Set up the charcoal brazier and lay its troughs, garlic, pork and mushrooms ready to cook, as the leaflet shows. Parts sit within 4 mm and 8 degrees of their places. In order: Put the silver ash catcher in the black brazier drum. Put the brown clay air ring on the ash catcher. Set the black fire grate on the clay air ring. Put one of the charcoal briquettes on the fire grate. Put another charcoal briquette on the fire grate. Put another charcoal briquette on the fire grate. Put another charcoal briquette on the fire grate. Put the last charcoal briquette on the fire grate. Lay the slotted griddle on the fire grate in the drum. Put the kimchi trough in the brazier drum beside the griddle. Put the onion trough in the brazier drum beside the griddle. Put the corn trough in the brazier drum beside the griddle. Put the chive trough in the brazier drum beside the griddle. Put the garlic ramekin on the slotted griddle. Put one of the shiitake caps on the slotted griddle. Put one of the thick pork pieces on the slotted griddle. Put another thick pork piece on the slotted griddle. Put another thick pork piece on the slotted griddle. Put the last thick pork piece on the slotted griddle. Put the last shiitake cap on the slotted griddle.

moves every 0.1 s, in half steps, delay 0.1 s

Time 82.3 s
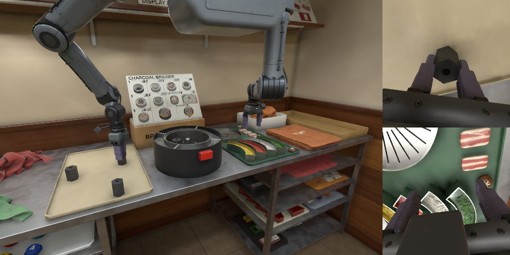C518 R590590530500600500590500545094e577522441 L417604462500600500508500600037e393475422

L510420504e473452485
L524400507e474446489
L550396510e482454496
L574406514e494468517
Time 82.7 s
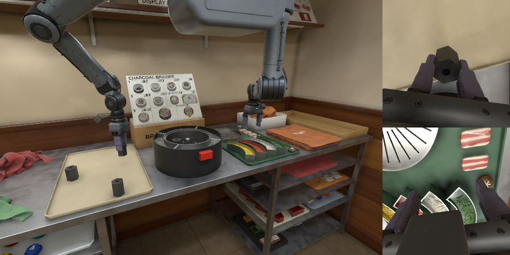C518 R589590530500600500589500545094e577522441 L421587463500600501508499600037e388464420

L589420518
L602434522
L609446521
L615456523
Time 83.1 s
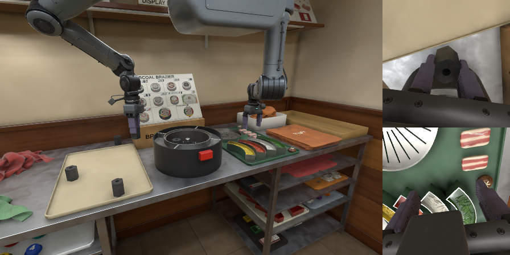C518 R590590530500600500590500545094e577522441 L442570467500600501508500600037e391463431

L616464525e554514596
L619472525e567516600
L620478523e581506606
L622488522e592498606
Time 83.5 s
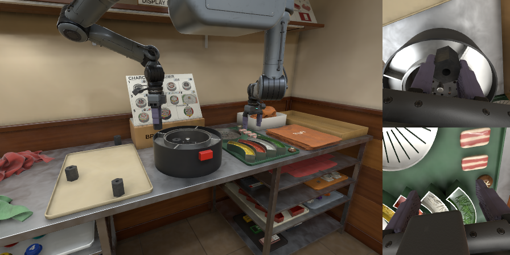C518 R590591530500600500590500545094e577522441 L468563472500600500508500600037e406466453

L619498525e602494598
L613514522e608502581
L606532521e602522556
L584550515e582538528
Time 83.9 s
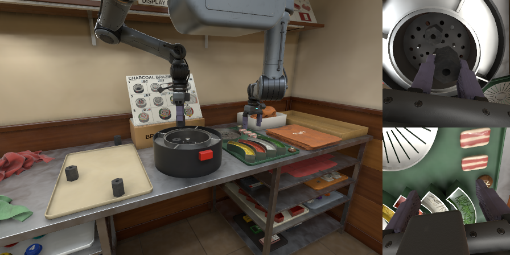C518 R590590530500600500590500545094e577522441 L493564477500600500508500600037e429467471

L558562510
L531560506e534548491
L514554503
L504538501
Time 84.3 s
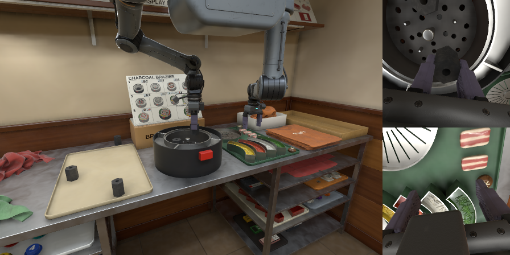C518 R590590530500600500589500545094e577522441 L505577479500600500508500600037e439477470

L501522501
L499510501
hold
L500500500500498500500
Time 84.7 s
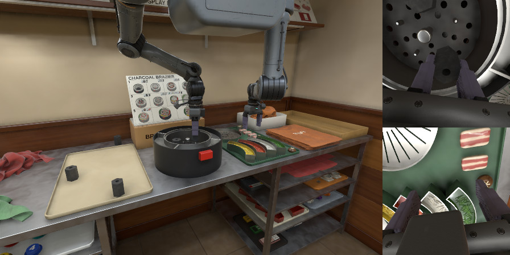C518 R590590530500600500589500545094e577522441 L505582479500600500508500600037e440479470

hold
hold
L500508500
L500516500500502500500
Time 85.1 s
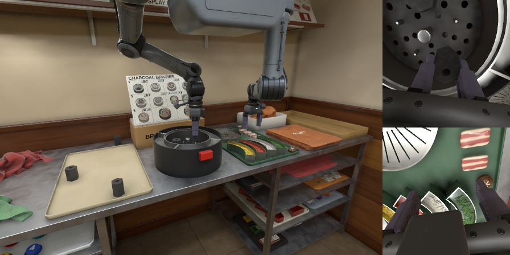C518 R590590530500600500590500545094e577522441 L505582479500600500507500600037e440479469

L500522500
L500526500
L500528500
L500524500
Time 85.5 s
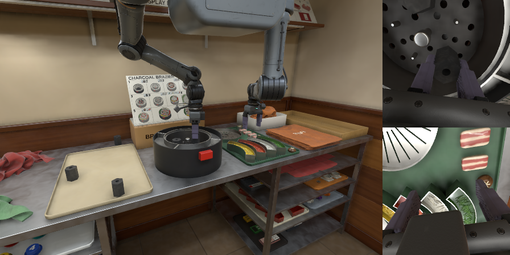C518 R590590530500600500590500545094e577522441 L505587479500600500508500600037e441482468

L500514500
L500504500
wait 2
L500502500500500500510
L500502500500500500506
hold
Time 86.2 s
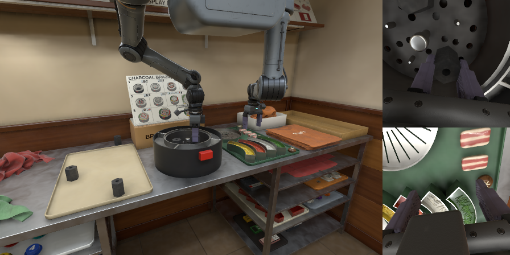C518 R590590530500600500589500545094e577522441 L505590479500600500508500600037e442483468

hold
hold
hold
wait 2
L499462499
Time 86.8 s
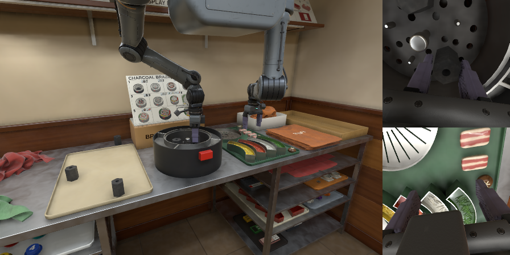C518 R590590530500600500590500545094e577522441 L505590479500600500508500600043e442483468

L493426493500500500510
L470418470e451458504
L446432444e432460492
L428456425
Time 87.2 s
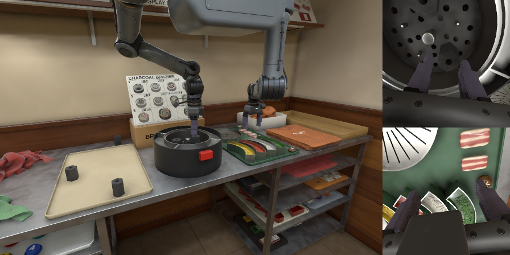C518 R590590530500600500590500545094e577522441 L501576475500600501508499600043e432475468

L419478414
L416494408497502500500
L413504409
L415512410e415490421
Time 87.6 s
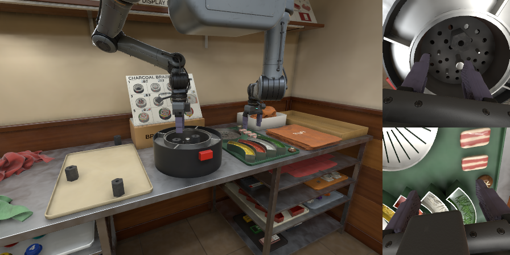C518 R590590530500600500589500545094e577523441 L486571458500600500508500600053e417473460

L416516408500500500500e416490403
L419518411e412504359
L418522410500502500500e416502326
L416526408e431486314
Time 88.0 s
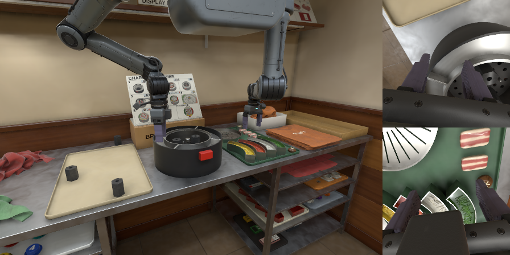C518 R590590530500600500589500545094e577522441 L465575436500600500509500600053e393472426

L418526413e452472309
L420530416e472462329
L420534418e491458361
L430536431
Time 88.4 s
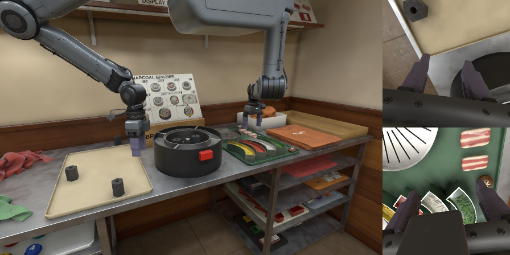C518 R590591530500600500590500545094e577522441 L449581419500600499509501600053e387467397

L445536442
L460538458e505494463
L472536469500502500500
L486530483
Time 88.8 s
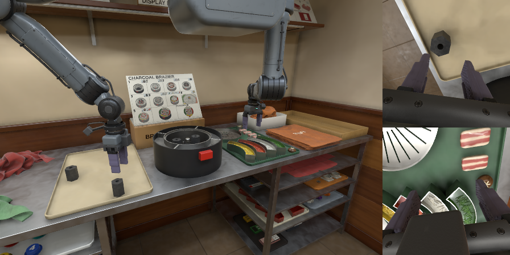C518 R590590530500600500590500545094e577522441 L436589406500600500509500600053e387462381

L494522497
L499512499
hold
hold
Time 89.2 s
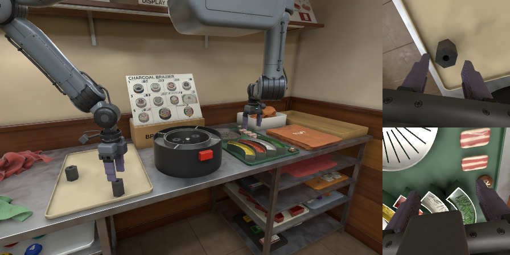C518 R590590530500600500590500545094e577522441 L434594403500600500510500599053e388464382

hold
L501526501
L499552501
L501550501
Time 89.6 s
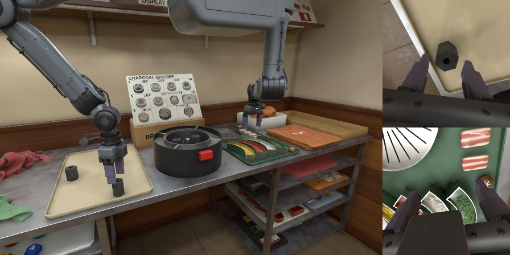C518 R589591530500600500589500545094e577522441 L434598403500600500510500599053e388466383

L500534500
L500516500
L500504500
hold
